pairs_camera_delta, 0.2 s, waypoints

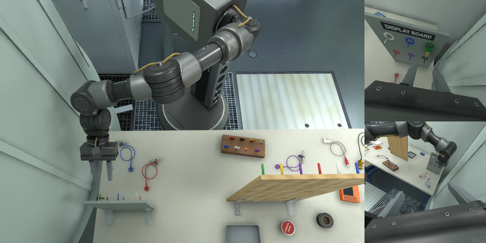R -274 -399 839, 26 96 12, -77 28 -58, 110. L -272 188 832, 0 94 33, -100 0 -1, 39. Base. Camera 1059, 1 -41 -91

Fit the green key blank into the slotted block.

R: position x=+0 y=+0 z=+0 | L: position x=-1 y=+16 z=+0 rotation rx=+0.1 ry=+0.0 rz=+0.1 grip=-1 | base forward=+0 left=+0 turn_left=+0.0
